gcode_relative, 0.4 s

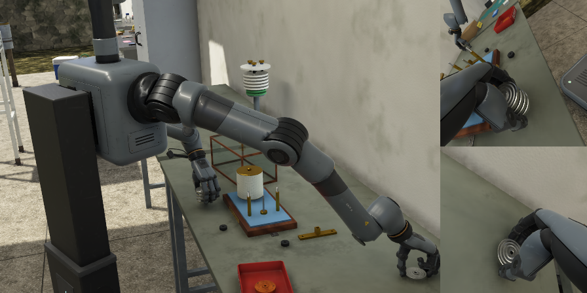R 547 -639 16, 1 -1 -100, 77 -64 2, 49, tips 17 8 123, 26 73 125, 6 74 124, -13 40 65. L 431 121 39, -1 -3 -100, 20 98 -3, 49, tips 17 -13 124, 26 -78 124, 6 -79 125, -15 -72 121. Base. Camera -629 -1216 837, 61 71 -34, 74 -67 -6

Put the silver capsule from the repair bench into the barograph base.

T1 G91 G1 X-2.2 Y20.7 Z20.4 A0.1 B0.1 C4.3 S33.6
T1 M100 (thumb) -0.8 2.0 -0.4
T1 M100 (index) -0.1 -1.6 -0.4
T1 M100 (middle) 0.0 -1.1 -0.3
T1 M100 (ring) -0.1 0.0 -2.7
T2 G91 G1 X0.0 Y0.0 Z0.0 A0.0 B0.0 C0.0 S33.9
